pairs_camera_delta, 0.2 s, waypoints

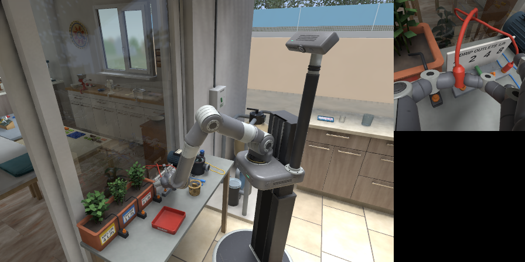R -218 312 1436, -47 18 87, 80 -33 50, 9, tips 0 -18 157, 30 95 176, 0 15 159, -30 95 176. Base. Camera 1018, -1 -91 -41

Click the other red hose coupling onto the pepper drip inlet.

position x=-20 y=+36 z=-3 rotation rx=+2.9 ry=-0.6 rz=+7.2 grip=-9 thumb thumb_x=+0 thumb_y=+22 thumb_z=-15 index index_x=+0 index_y=+0 index_z=+0 middle middle_x=+0 middle_y=-36 middle_z=-27 ring ring_x=+0 ring_y=+0 ring_z=+0 | base forward=+0 left=+0 turn_left=+0.0
